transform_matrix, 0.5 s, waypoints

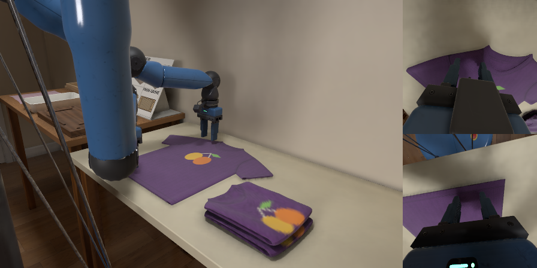R 292 75 793, 0 0 -100, 2 100 0, 45. L 667 71 792, 0 0 -100, -2 -100 0, 45. Base. Camera -163 -684 1199, 68 65 -34, 70 -72 1
right matrix: -1.000 0.020 -0.002 0.292 0.020 1.000 -0.005 0.075 0.002 -0.005 -1.000 0.793; gripper: 0.045
left matrix: 1.000 -0.016 -0.001 0.667 -0.016 -1.000 0.004 0.071 -0.001 -0.004 -1.000 0.792; gripper: 0.045
base: 0.000 0.000 0.000

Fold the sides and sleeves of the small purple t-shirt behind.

right matrix: -1.000 0.011 0.001 0.288 0.011 1.000 0.002 0.081 -0.001 0.002 -1.000 0.775
left matrix: 1.000 -0.008 0.002 0.668 -0.008 -1.000 -0.007 0.075 0.002 0.007 -1.000 0.775
